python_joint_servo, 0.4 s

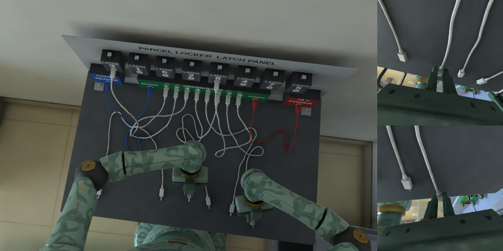R joints 50 49 -80 116 121 -126 -83, 245 -237 37, -51 -15 -85, 26 -97 1, 13. L joints 60 9 -85 84 120 -111 -65, 306 -16 36, -50 -4 -86, 9 -100 0, 13. Torso joints 359. Base. Camera 293 -19 1203, 20 3 -98, 13 -99 0
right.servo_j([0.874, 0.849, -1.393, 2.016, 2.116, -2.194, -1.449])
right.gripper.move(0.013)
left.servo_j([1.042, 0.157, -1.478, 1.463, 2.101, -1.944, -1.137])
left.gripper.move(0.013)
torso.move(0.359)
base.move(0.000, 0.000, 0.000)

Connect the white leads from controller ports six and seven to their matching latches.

right.servo_j([0.966, 0.940, -1.295, 2.150, 2.268, -1.980, -1.062])
right.gripper.move(0.000)
left.servo_j([1.115, 0.254, -1.391, 1.691, 2.082, -1.767, -0.687])
left.gripper.move(0.000)
